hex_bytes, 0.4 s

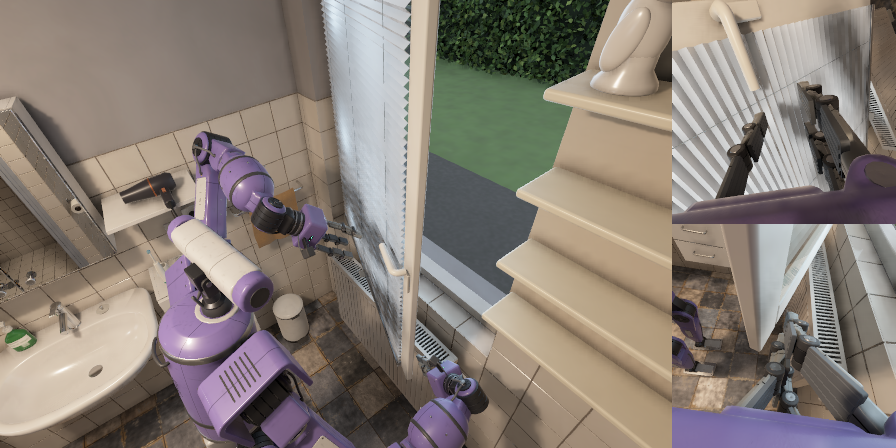R 174 1130 573, -35 64 68, 89 1 45, 0. L -32 639 696, 74 63 22, -63 77 -6, 46. Camera 2064, -7 64 77, 99 11 0

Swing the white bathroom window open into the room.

86E73589481B7ED7D1FEF3989AD70F6556D783CA3E
